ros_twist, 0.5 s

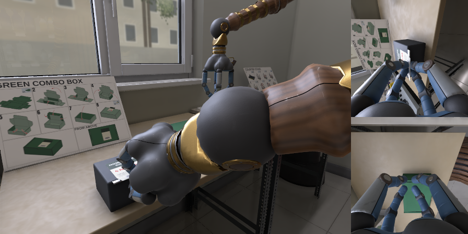R 631 -106 934, 0 1 -100, -70 71 1, 23, tips 0 -22 179, 21 0 179, 0 21 179, -22 0 179. L 394 421 845, 82 -1 -57, -41 -70 -58, 4, tips 0 10 178, 13 -2 179, 2 -13 179, -10 -1 179. Base. Camera 57 583 1067, 76 -59 -26, -62 -79 -1

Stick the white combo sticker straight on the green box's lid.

right_twist: {linear: {x: 0.000, y: 0.000, z: 0.000}, angular: {x: 0.00, y: 0.00, z: 0.00}}
right_gripper: {position: 0.023}
right_thumb: {thumb_x: 0.000, thumb_y: 0.000, thumb_z: 0.000}
right_index: {index_x: 0.000, index_y: 0.000, index_z: 0.000}
right_middle: {middle_x: 0.000, middle_y: 0.000, middle_z: 0.000}
right_ring: {ring_x: 0.000, ring_y: 0.000, ring_z: 0.000}
left_twist: {linear: {x: 0.000, y: 0.000, z: 0.004}, angular: {x: 0.00, y: 0.00, z: 0.00}}
left_gripper: {position: 0.000}
left_thumb: {thumb_x: 0.000, thumb_y: -0.002, thumb_z: 0.000}
left_index: {index_x: 0.000, index_y: 0.000, index_z: 0.000}
left_middle: {middle_x: 0.000, middle_y: 0.000, middle_z: 0.000}
left_ring: {ring_x: 0.003, ring_y: 0.000, ring_z: 0.000}
cmd_vel: {linear: {x: 0.000, y: 0.000}, angular: {z: 0.000}}
